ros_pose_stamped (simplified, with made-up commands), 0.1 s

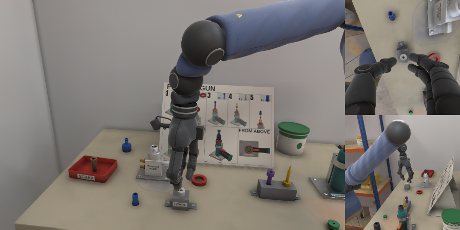R 469 -419 96, 1 0 -100, 9 -100 1, 29, tips 0 -26 176, 15 25 178, -15 25 178. Base. Camera 260 76 468, 41 -84 -35, -90 -45 3
pose: {position: {x: 0.4691, y: -0.4190, z: 0.0961}, orientation: {x: 0.999, y: 0.045, z: 0.005, w: 0.002}}
gripper: {position: 0.0288}
thumb: {thumb_x: 0.0000, thumb_y: -0.0263, thumb_z: 0.1763}
index: {index_x: 0.0152, index_y: 0.0250, index_z: 0.1782}
middle: {middle_x: -0.0152, middle_y: 0.0249, middle_z: 0.1778}
base: {forward: 0.0000, left: 0.0000, turn_left: 0.000}

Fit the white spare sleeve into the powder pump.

pose: {position: {x: 0.4691, y: -0.4186, z: 0.0935}, orientation: {x: 0.999, y: 0.045, z: 0.004, w: 0.003}}
gripper: {position: 0.0276}
thumb: {thumb_x: 0.0000, thumb_y: -0.0249, thumb_z: 0.1763}
index: {index_x: 0.0152, index_y: 0.0236, index_z: 0.1782}
middle: {middle_x: -0.0152, middle_y: 0.0234, middle_z: 0.1778}
base: {forward: 0.0000, left: 0.0000, turn_left: 0.001}
